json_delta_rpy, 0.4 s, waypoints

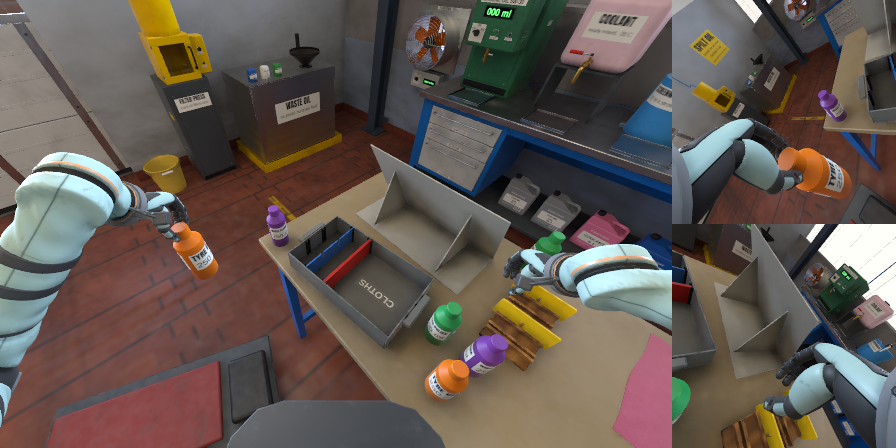R 353 -350 1054, 2 5 -100, 96 -29 0, 26, tips 13 20 105, 18 58 105, 3 58 105. L 420 309 1132, 0 0 -100, -100 -9 0, 21, tips 13 -23 105, 18 -58 105, 4 -55 105. Base. Head 0 45. Camera 85 0 1503, 69 0 -72, 0 -100 0

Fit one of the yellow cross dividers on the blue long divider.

{"right": {"position": {"x": -24.8, "y": -98.8, "z": -31.6}, "rotation": {"roll": 4.3, "pitch": -1.3, "yaw": -24.6}, "thumb": {"thumb_x": 0.1, "thumb_y": 0.3, "thumb_z": 0.0}, "index": {"index_x": 0.0, "index_y": -0.4, "index_z": 0.0}, "middle": {"middle_x": 0.0, "middle_y": -0.4, "middle_z": 0.0}}, "left": {"position": {"x": 0.2, "y": 0.0, "z": 0.6}, "grip": 0.08, "thumb": {"thumb_x": 2.6, "thumb_y": -20.1, "thumb_z": -7.0}, "index": {"index_x": -1.9, "index_y": 17.1, "index_z": -6.0}, "middle": {"middle_x": 0.4, "middle_y": 3.9, "middle_z": -1.2}}, "base": {"forward": 0.1, "left": 0.0, "turn_left": 0.0}}
